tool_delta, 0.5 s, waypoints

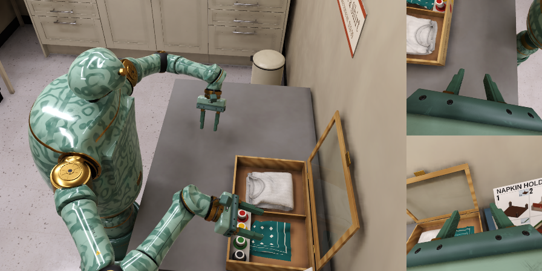R 145 939 557, 92 36 -12, -13 -1 -99, 69. L 11 1084 1091, -13 85 -51, -97 1 25, 45. Base. Camera 1261, -1 72 69, 100 1 0

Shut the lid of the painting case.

R500500500 L494503496499500501500 B500500500
